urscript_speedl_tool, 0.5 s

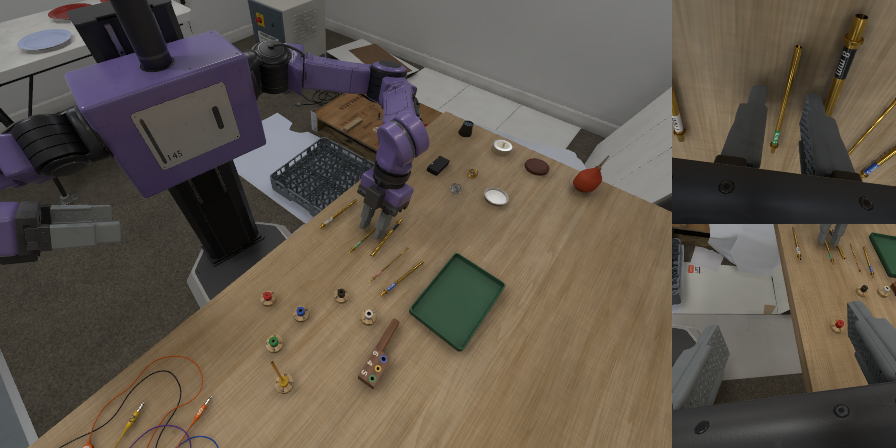R -347 379 296, 76 47 44, 63 -41 -65, 94. L 79 552 419, -18 97 -19, 73 0 -69, 29. Camera 572, 0 79 61, 100 0 0

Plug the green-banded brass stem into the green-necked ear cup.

speedl(in_tool([0.000, 0.000, 0.000, 0.00, 0.00, 0.00]), a=5) # right
rq_move(0) # right
speedl(in_tool([0.001, 0.000, 0.004, 0.00, 0.00, 0.00]), a=5) # left
rq_move(255) # left
